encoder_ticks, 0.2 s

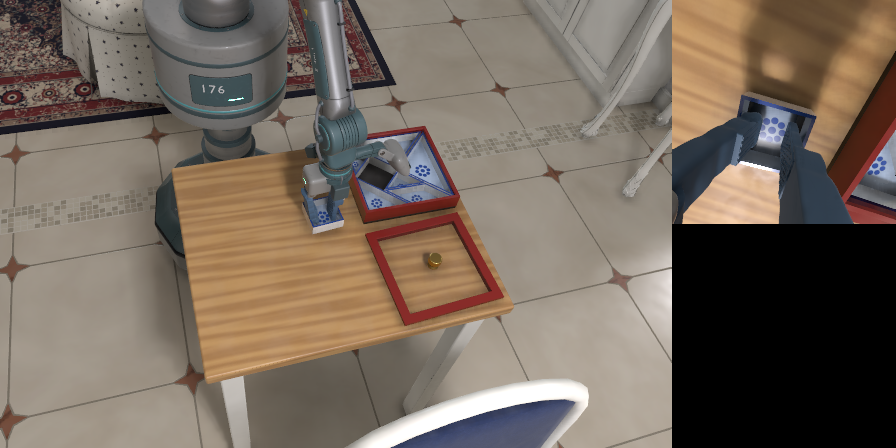R joints -24 49 105 0 26 11, 520 217 16, 0 0 -100, -23 97 0, 26. Torso joints 183. Base. Camera 1236 44 1007, -56 15 -81, 13 99 9
1776,2606,3242,2049,2343,2170,26,183,0,0,2048

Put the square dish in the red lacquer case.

1774,2606,3242,2049,2342,2171,31,183,0,0,2048
